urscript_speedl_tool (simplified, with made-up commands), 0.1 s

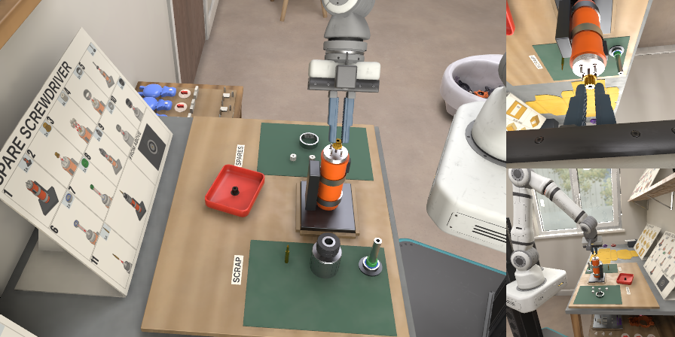R 148 533 631, -3 82 -58, 100 0 -7, 10. Camera 734, 1 70 72, 100 -1 0

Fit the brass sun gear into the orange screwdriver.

speedl(in_tool([0.011, 0.000, 0.019, 0.00, 0.00, 0.00]), a=5)
rq_move(255)
